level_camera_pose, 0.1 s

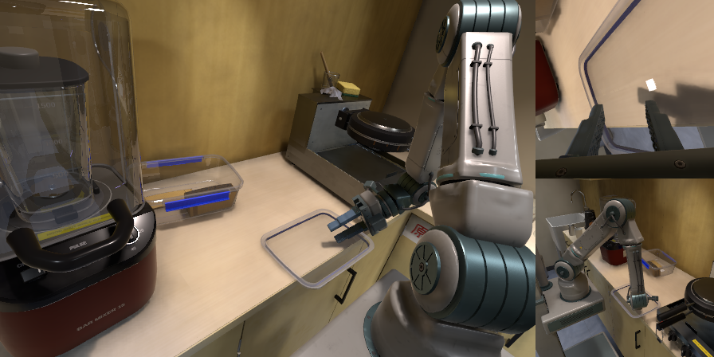R 249 460 562, -77 61 -19, 59 79 16, 42. Camera 504, 8 51 86, 99 -16 0
R562615391423561481559579516042

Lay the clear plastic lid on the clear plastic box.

R566612388419555480553584514043
